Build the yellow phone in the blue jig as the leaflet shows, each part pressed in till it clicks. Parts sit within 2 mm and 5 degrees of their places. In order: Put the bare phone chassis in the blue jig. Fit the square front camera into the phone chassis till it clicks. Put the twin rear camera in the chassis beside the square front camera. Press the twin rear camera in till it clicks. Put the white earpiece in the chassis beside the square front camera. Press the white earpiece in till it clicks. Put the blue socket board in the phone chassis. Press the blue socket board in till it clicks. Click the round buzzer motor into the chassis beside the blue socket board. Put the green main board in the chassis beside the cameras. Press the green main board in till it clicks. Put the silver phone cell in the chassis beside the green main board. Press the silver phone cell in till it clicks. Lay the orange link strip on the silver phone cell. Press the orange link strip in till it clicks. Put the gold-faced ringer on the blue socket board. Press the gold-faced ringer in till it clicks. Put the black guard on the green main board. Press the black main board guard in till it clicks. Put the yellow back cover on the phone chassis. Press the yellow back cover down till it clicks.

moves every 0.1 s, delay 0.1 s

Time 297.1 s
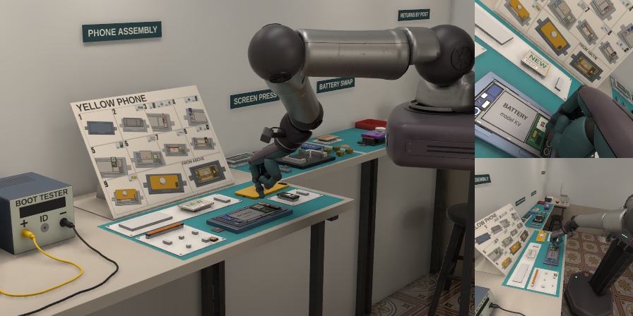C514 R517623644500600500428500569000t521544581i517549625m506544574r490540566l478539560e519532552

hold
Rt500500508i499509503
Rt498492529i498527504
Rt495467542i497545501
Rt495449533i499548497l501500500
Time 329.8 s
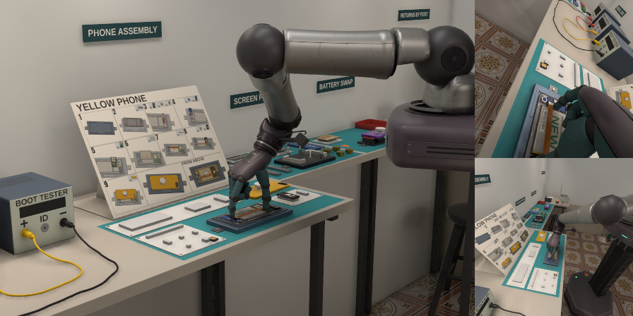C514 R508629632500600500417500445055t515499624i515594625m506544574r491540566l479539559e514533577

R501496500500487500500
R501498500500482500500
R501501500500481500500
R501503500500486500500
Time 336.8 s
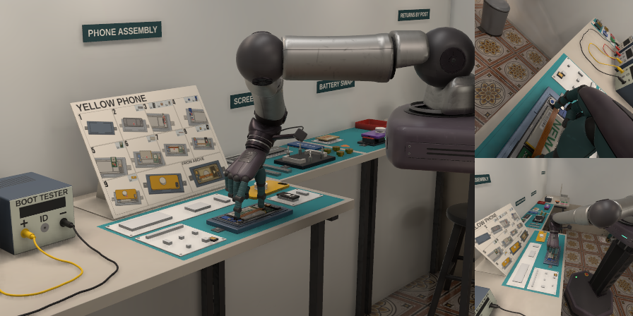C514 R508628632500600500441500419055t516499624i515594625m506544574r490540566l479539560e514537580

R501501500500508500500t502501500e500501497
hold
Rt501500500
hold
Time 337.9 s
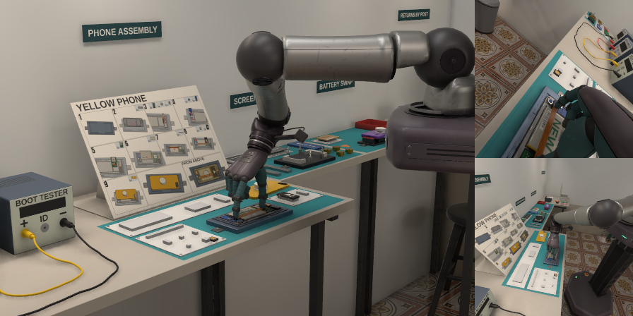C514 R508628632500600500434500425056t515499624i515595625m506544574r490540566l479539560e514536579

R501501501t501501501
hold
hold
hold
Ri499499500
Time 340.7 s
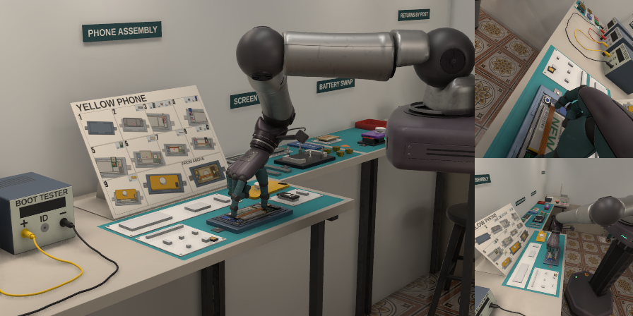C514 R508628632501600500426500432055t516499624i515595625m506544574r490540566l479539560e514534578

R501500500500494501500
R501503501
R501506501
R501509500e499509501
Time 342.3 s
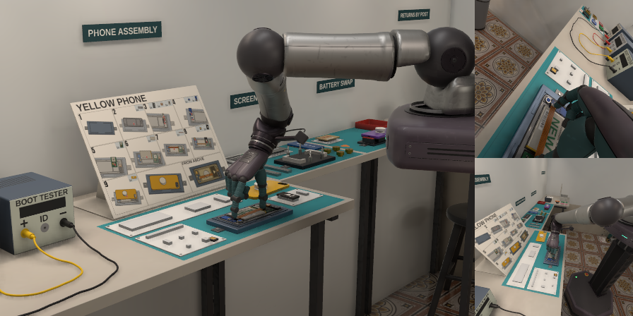C514 R508629632499600501431500428056t516498624i516595626m506544574r490540566l479539560e514535579

Rt498502501
R501497500
R502490499499500499500e500496495
R502489499t497502500
R502491499t498501499
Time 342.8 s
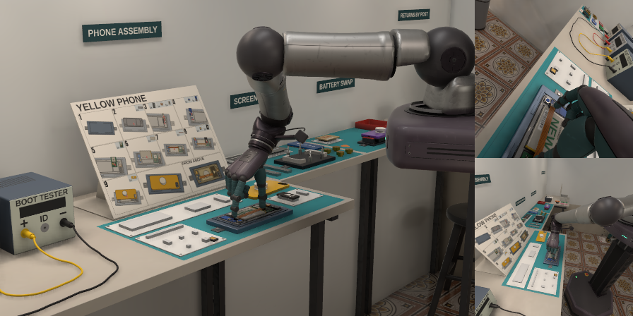C514 R508628632500600501431500428055t515499625i516595626m506544574r490540566l479539560e514534579

Rt500499499
hold
hold
R499499498500507500500t501503500i500498500
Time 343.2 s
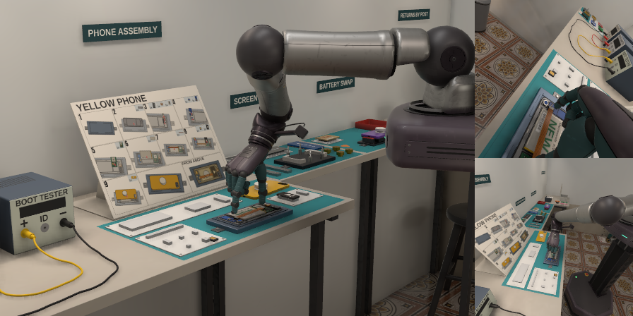C514 R508626632500600500431500428055t514499625i516595626m506544574r490540566l479539560e514533578

R497498496500515500500t501507497i499490492
R496498494500523500500t501511489i500490490
R496500495500527500500t501512484i501488483e502488486
R496501495500529500500t500509486i501490488e502487482
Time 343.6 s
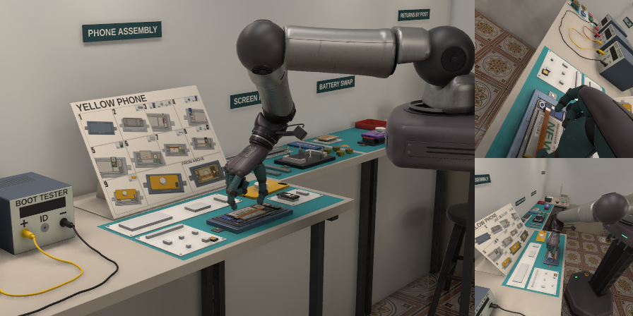C514 R507625631500600500420500440039t516510618i515584617m506544574r490540566l479539560e514531576

R496502495500529500500t501512492i501489493e503489481
R496502495500530500500t501511496i501490498
R497502495500530500500t501511499i501488500
R497502496501530500500t501508499i501490500
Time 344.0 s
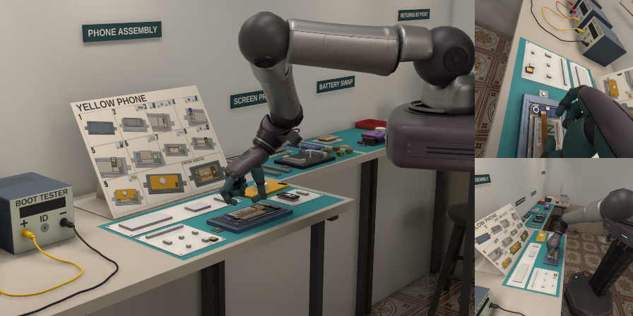C514 R505626629501600499405500468018t517523607i517570608m506544574r490540566l479539560e515527571

R497502495501529500500i501495500
R497502496501529500500t501503500i501497500
R497502495500529500500t499496500i500498499
R496502495500530501500t499497499i500495498m500500497r500500497l500500498
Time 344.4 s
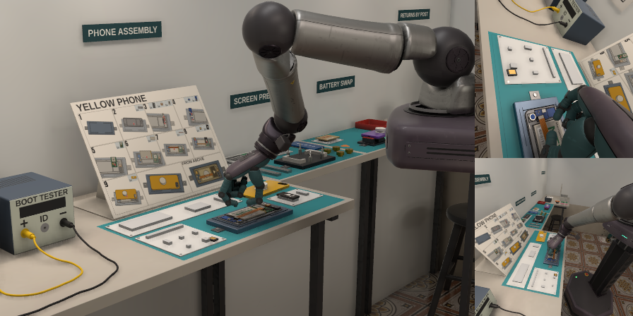C514 R504627628501600500400501499008t518530607i518562608m506543574r490540566l479539560e517522565

R497503495500530500500t500503500i500499500m500500501r499500500l501500500
R496503495500530500500t501504500m500500501r500500501l500500501
R497503496500530500500t501504500l500500501
R497503496500530500500t500500499i500499500
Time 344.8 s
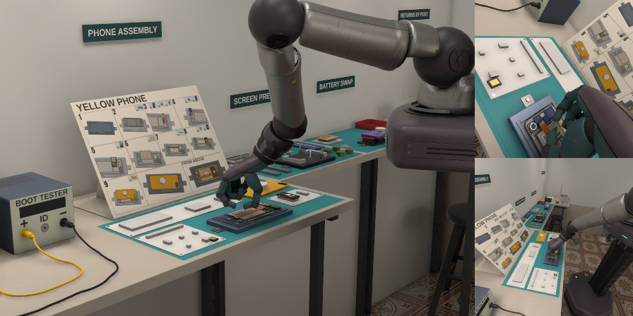C514 R502628626500600499405501531006t518531606i518561608m506543574r490540566l479539560e520517558

R497504496501529500500t500501499i500497499m500500498r500500497l500500498
R497505496501529500500t499500500i500499500m500501500r500500499l500500499e510496476
R497505496501527500500t500502500i500501500m500500501r500500501e510502474
R498504497500519500500t500501501r500500502l500500501e507504480
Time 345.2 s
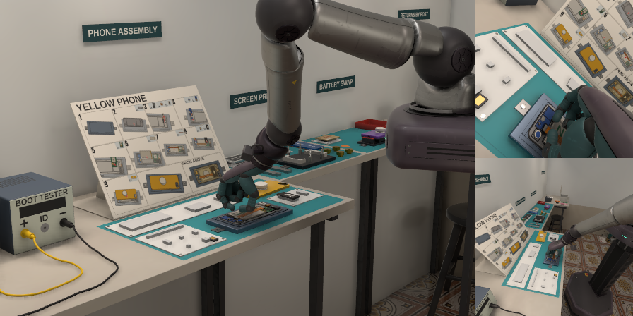C514 R501629625500600500419500559005t517532606i518559608m506544573r490540565l478539559e523514551

R500502498500511500500
hold
hold
hold
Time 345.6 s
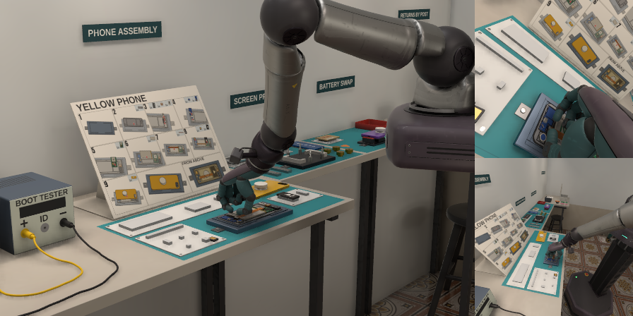C514 R500630624500600500428500569004t517533607i518561608m506543574r490540566l478539560e524515546

hold
R501503502
R502506503e499514495
R502509503e499520492
R502508502e500520491
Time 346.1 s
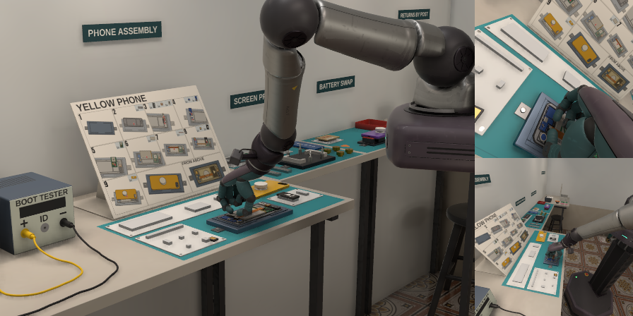C514 R501631624500600500428500570004t517533607i518561608m506543574r490540566l478539560e524516546

R501506501e500513494
hold
hold
hold
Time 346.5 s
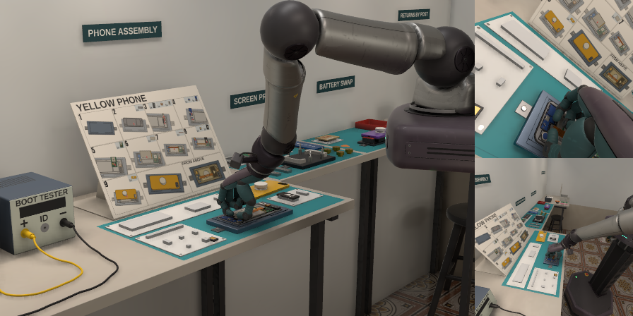C514 R501633624500600500428500570004t517533606i518561608m506543574r490540566l478539560e524521544

R502501500
R502501499e502507493
Re503510490
R502502499
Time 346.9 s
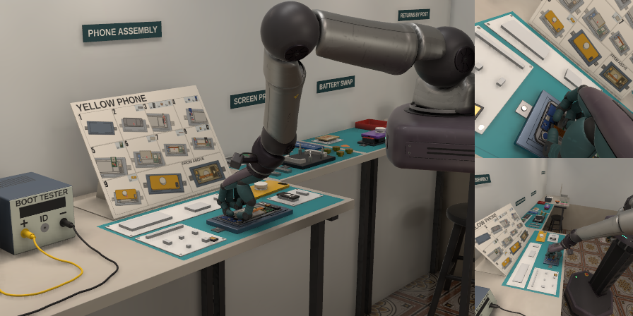C514 R501633624500600500428500570003t517534605i518561608m506543574r490540566l478539560e524522543

hold
Rt501498502
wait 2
R501501500t501497503
R500501501t500497503
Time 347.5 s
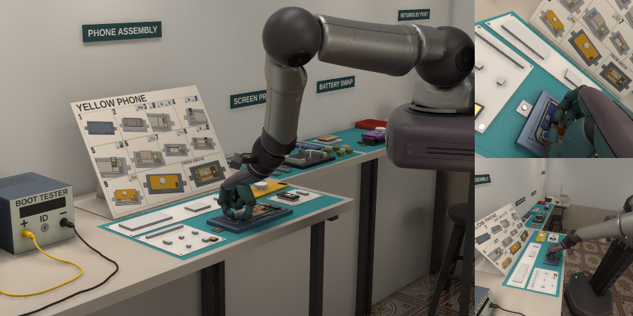C514 R501633624500600500428500570003t518534605i518561608m506543574r490540566l478539560e525524541

Rt500496503
Rt500496503
R500502501
hold
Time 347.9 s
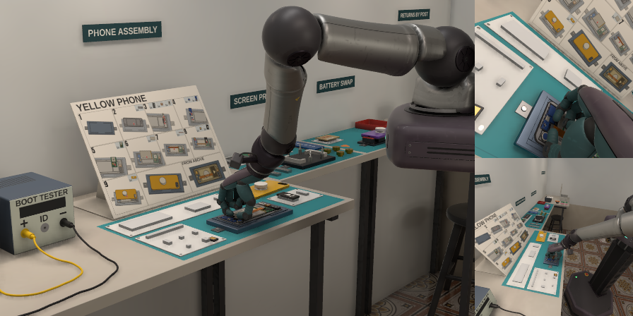C514 R501633624500600500428500570004t517533606i518561608m506543574r490540566l478539560e525523542

Rt501497503
hold
Rt501498503
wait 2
R502500500t501494503i499504500
R502499499
R503498499t501493502
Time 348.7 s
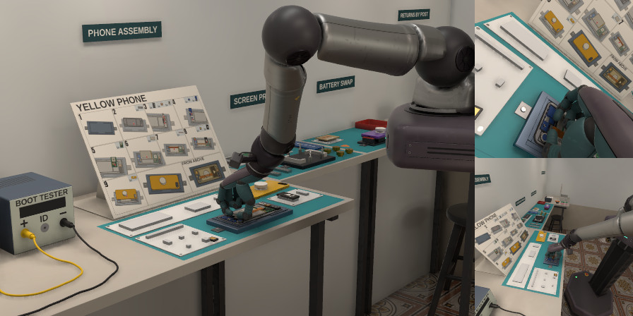C514 R500632625500600500428500570007t517531607i518563608m506543574r490540566l478539560e525523542

R503497498
Rt500498500
Rt499503498
R502501500
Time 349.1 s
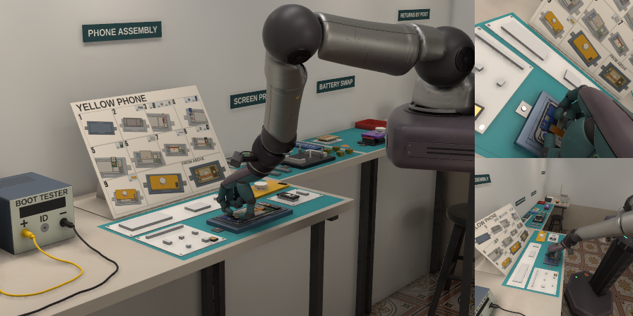C514 R501632624500600500428500570014t518526609i517565608m506543574r490540566l478539560e525523541

R501503500
R501504500
R501503500
R501502501
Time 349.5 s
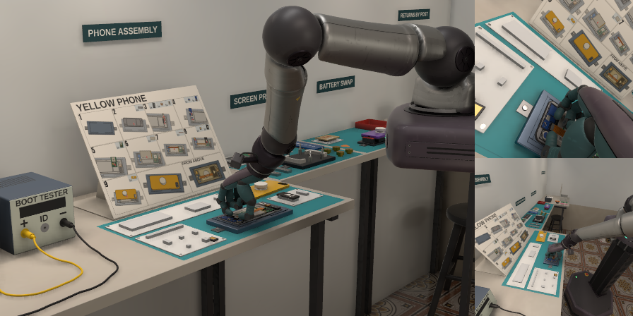C514 R501633624500600500428500569010t517529607i517565608m506543574r490540566l478539560e525523541

R502502501
hold
Rt500501500
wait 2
R501500502t500504500i501495500
R500500502
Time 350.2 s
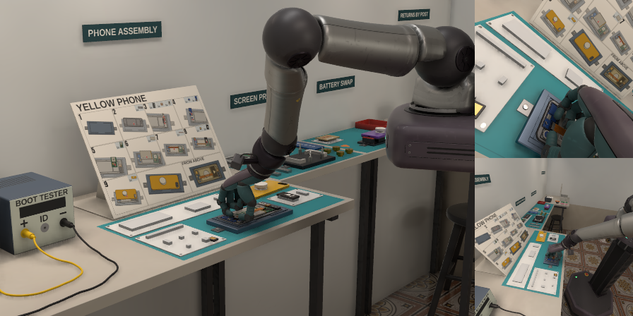C514 R501633624500600500428500569010t517529606i517565608m506543574r490540566l478539560e525524541

R500500503t500504500i501495500
R499500503i500495500
R500500502t500502500i500495500
Rt500498501i500495500
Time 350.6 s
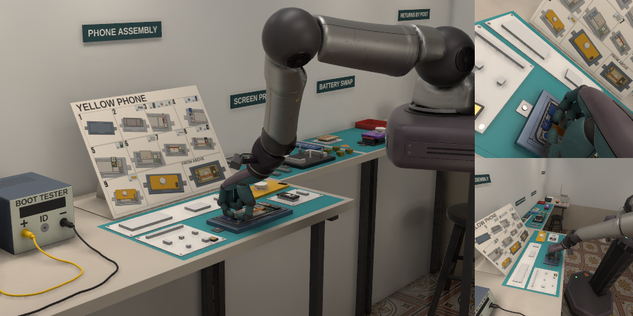C514 R501633624500600500428500569003t517533606i518559608m506543574r490540566l478539560e525524542

Rt500497501
Rt500501499i500498498m500500499r500500499l501500499
Rt500503499m500500497r500500497l501500497
Rt501504499i501498499
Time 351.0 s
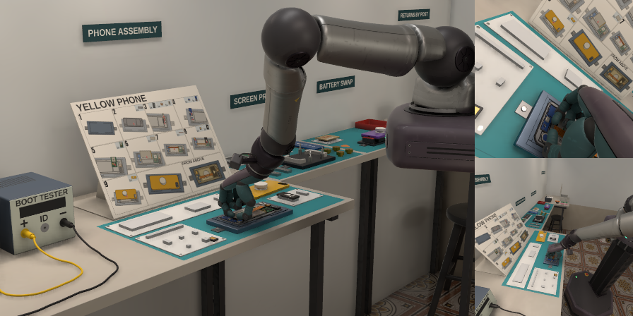C514 R500633625500600500428500570002t517532606i519555608m506543574r490540566l478539559e525524542

Rm500500497r500500497l500500497
Rm500500497r500500497l500500498
Rm500500497r500500497l500501498
Ri500497498m500500497
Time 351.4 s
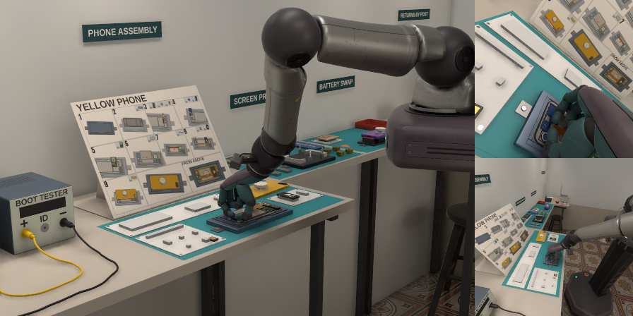C514 R501633625500600500428500569001t518534606i519556608m506543570r490540562l479539556e525524542

hold
Rm500501498r499501499l500501499
hold
R501500501499501501500
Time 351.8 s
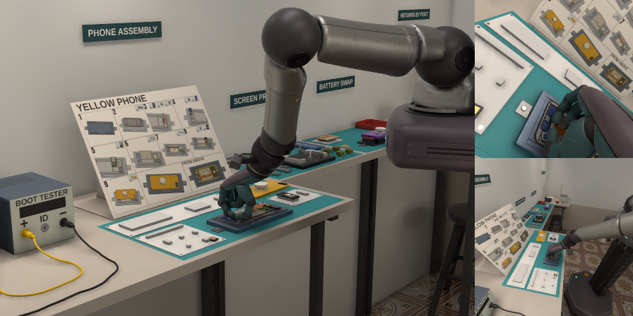C514 R501633625500600500428500569001t518534606i519556608m506544567r490540560l479540554e525524542

R501500501498501502500r500501499
R501500501498502503500
R501500501498503503500
R502500501497503503500
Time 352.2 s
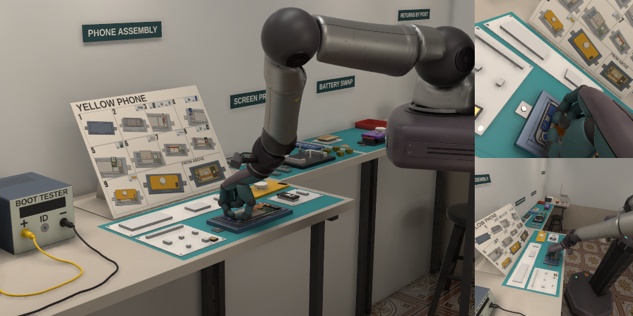C514 R501633625499600498429500570001t518534606i519556608m506544567r490541559l478541554e525524542

R502500501497503503500
hold
hold
R501500500
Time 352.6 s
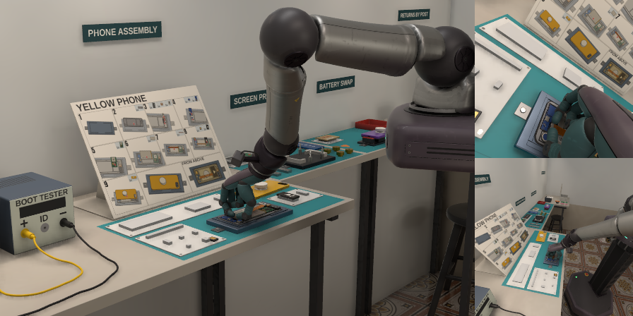C514 R501633625496600496431500572002t518534606i519556608m506544567r490542559l478541554e524524543

hold
hold
hold
hold
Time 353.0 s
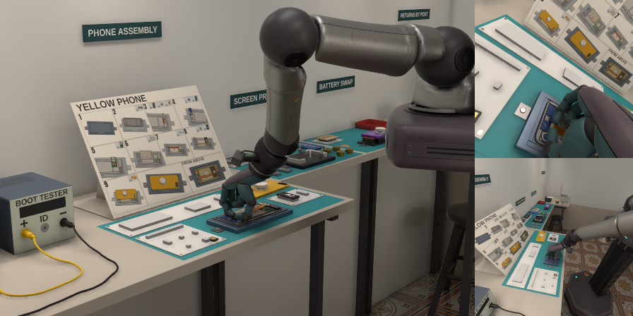C514 R501633624496600495431500572001t518534606i519556608m506544567r490542559l478541554e524524543

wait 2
R501499501
R501499501499500501500
R501499501498499502500
R501499501497498503500
R501499501497498503500
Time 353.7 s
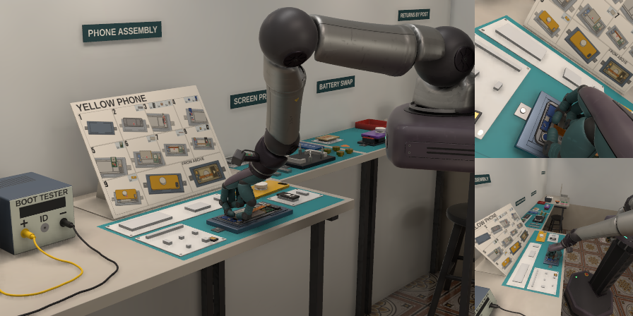C514 R501633624495600494431500572002t518534606i519556608m506544567r490542559l478541554e524524544

R501499501497498503500
Rt500504498
hold
hold
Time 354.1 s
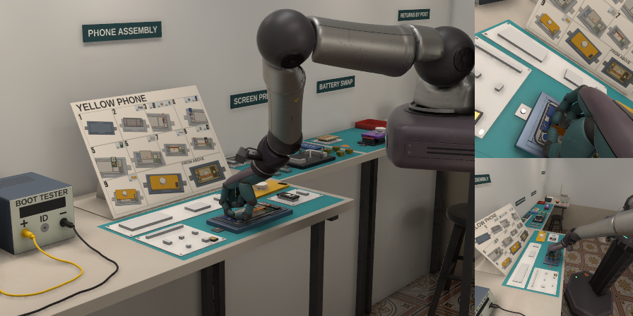C514 R500633624492599491429500571001t518534606i519556608m506544567r490542559l478541554e523525545

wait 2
R502500500499500501500
R502500500498500502500
R502500500497500503500
hold
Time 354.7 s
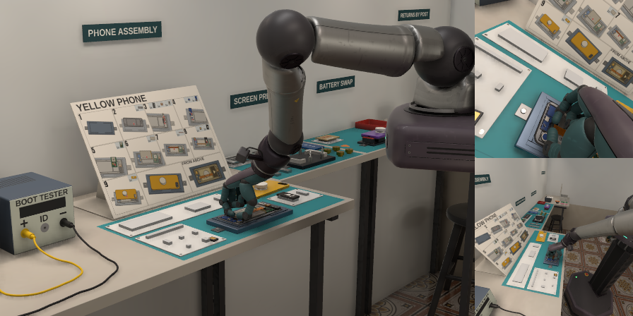C514 R501633624491599491429500571001t518534606i519556608m506544567r490542559l478541554e523525546

hold
hold
hold
hold
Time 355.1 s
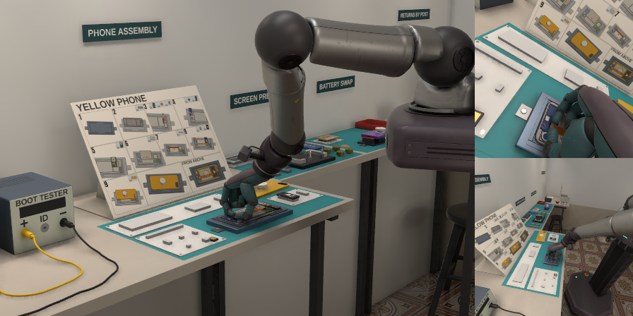C514 R501633624489599489429500571001t518534606i519556608m506544567r490542559l478541554e522525547

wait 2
Rt500502499i500498500
Rt499500500i500499500
Rt500498500i500502500
Rt500496500i500504499
Ri499506500m500500501r500500501l500500501
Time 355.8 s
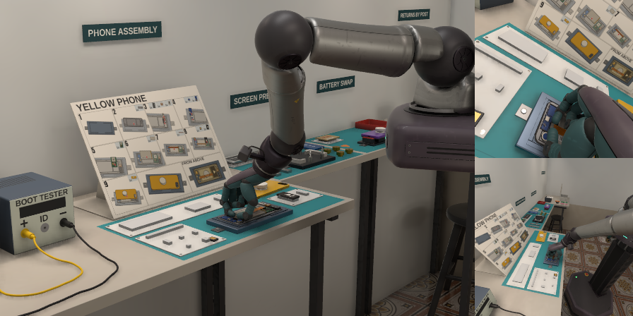C514 R501633624489599489429500571002t517534606i519556608m506544566r490542559l478541554e522525547

Rt500499500m500499504r500500502l500500502
Rt500501500m500499505r500501503
Rm500500505r500501503
Rm500500502r500500502l500500502
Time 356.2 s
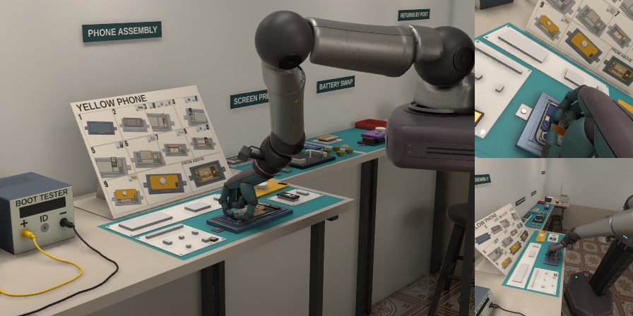C514 R501633624489599489429500571007t518531606i518562608m506543570r490542561l478541555e522525547

Rm500500502r500500502
Rm500500502
Rr500499501l500500501
Rr500499501
hold
Rr500499501l501499501
R501499501
R500499502r500499501
Rl500499501
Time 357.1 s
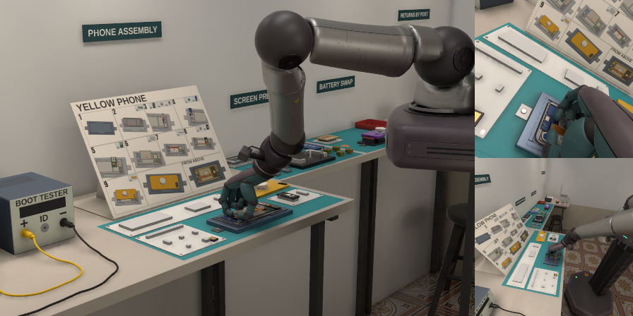C514 R501633624489599489429500571007t518531606i518563608m506543574r490540565l478540559e522525547

R499500502
R499500502
R499500502l501500500
R500499502
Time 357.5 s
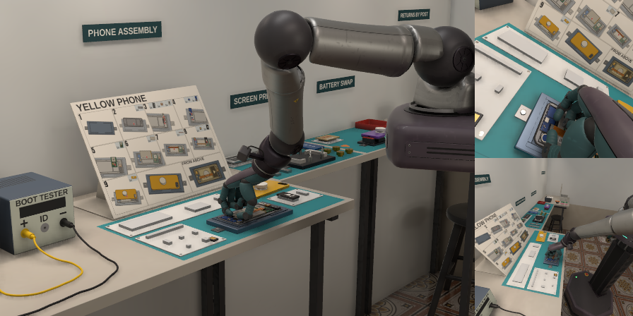C514 R500633625489599489429500571007t518531606i518563608m506543574r490540566l478539559e522525547

R500499502
hold
hold
hold
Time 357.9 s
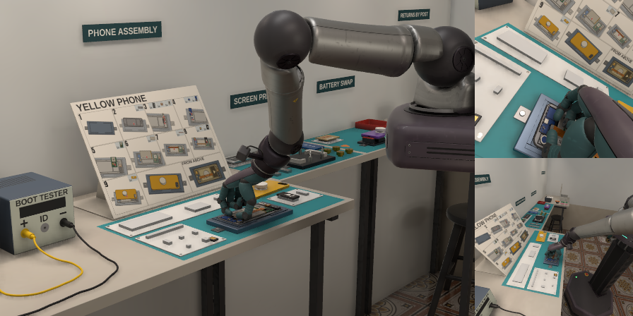C514 R500633625489599489429500571007t518531606i518563608m506543574r490540566l479539559e522525548

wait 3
R502500500
hold
R503499499
R503499499
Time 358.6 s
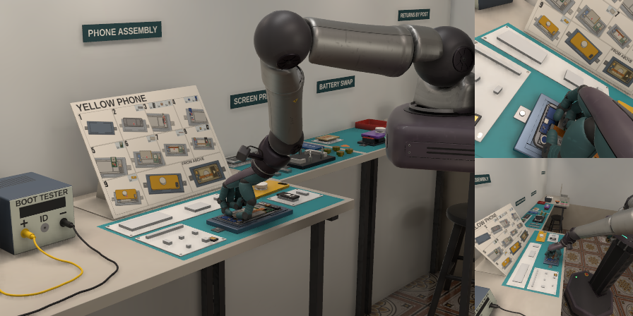C514 R500633625489599489429500571007t518531606i518563608m506543574r490540566l479539559e522525548

R503499499
R503499499
hold
R503499499
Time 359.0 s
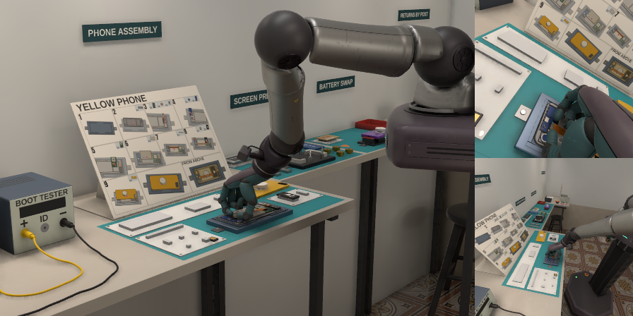C514 R500633624489599489429500571007t518531606i518563608m506543574r490540566l479539559e522525547

hold
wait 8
R501499500
R502499500
hold
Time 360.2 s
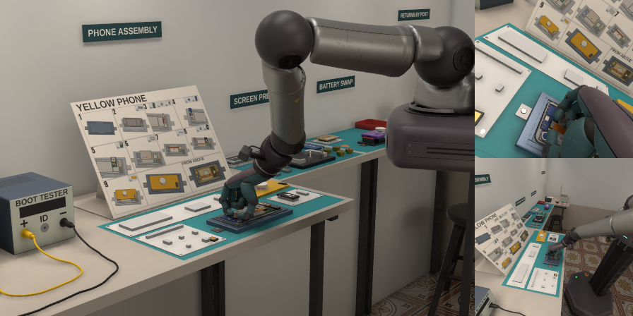C514 R501633624489599489429500571007t518531606i518563608m506543574r490540566l479539559e522525547

R502500500
hold
hold
R501499500
R501499500
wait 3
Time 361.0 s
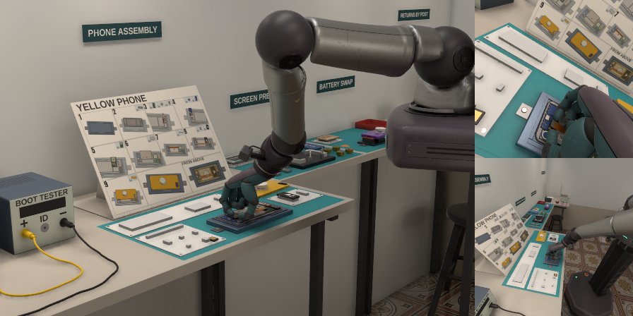C514 R501633624489599489429500571007t518531606i518563608m506543574r490540566l479539559e522525546

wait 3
R502500500
hold
hold
R502499500
hold
hold
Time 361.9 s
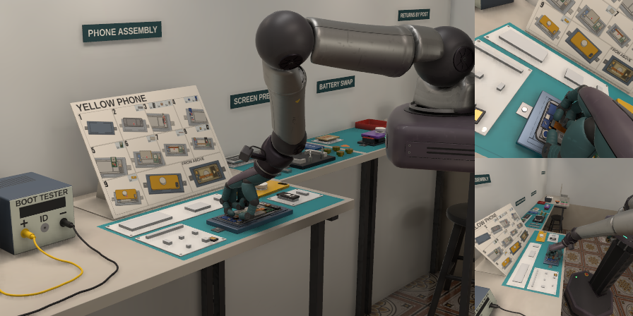C514 R501633624489599489429500571007t518531606i518563608m506543574r490540566l479539559e522525546

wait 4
R501500500
hold
R502500499
hold
hold
hold
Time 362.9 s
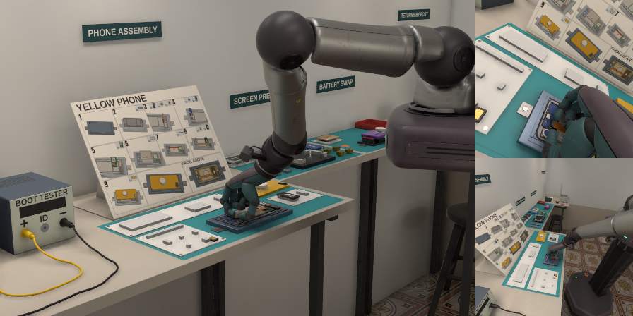C514 R501633623489599489429500571007t518531606i518563608m506543574r490540566l479539559e523525546

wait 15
R502499500
hold
hold
hold
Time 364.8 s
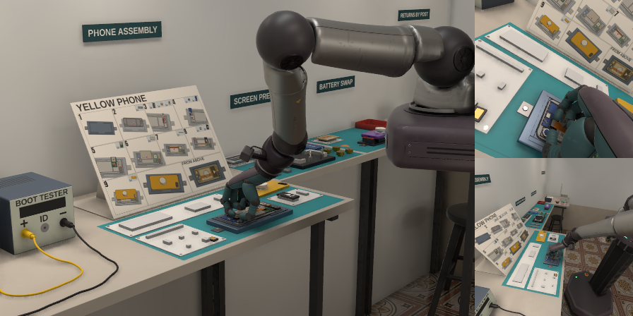C514 R502633623489599489429500571007t518531606i518563608m506543574r490540566l479539559e523525545

hold
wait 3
R500499502t499489501i499511499
R499499502t497481508i497522509
R499496503t498477515i497530517
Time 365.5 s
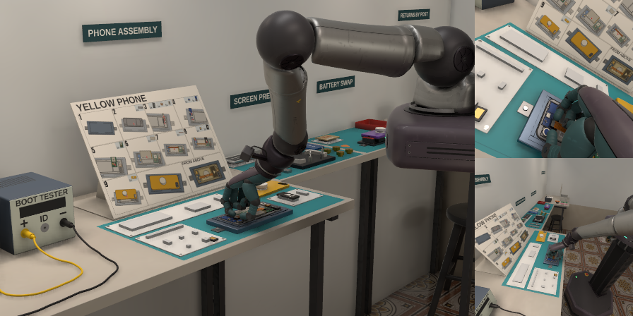C514 R502633623489599489429500571010t517529607i517565608m506543574r490540566l479539559e523525545

R499492502t500478515i499521515
R500491501t500485509i499524510
R499493502499498499500i500530502
R500493504500492499500t499497501i500525498
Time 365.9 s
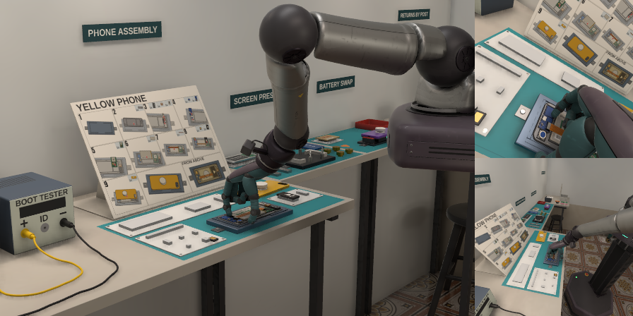C514 R502629623488599489429499571045t516501623i516579626m506544574r490540566l479539559e523523545

R503492507501483499500i500521497
R506493507502475499500i500499500
R508495507503470500500i500492501
R507497507503468500500i500491501
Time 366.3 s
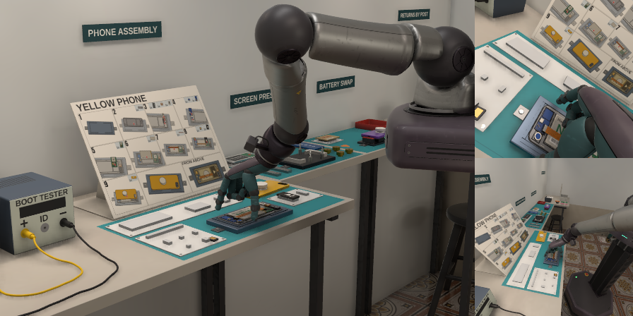C514 R502627625491599489420500560060t515499625i515604624m506544574r490540566l479539559e522524548

R506498507503467501500
R506499506503467501500
R506499506503467501500
R506499506503467500500
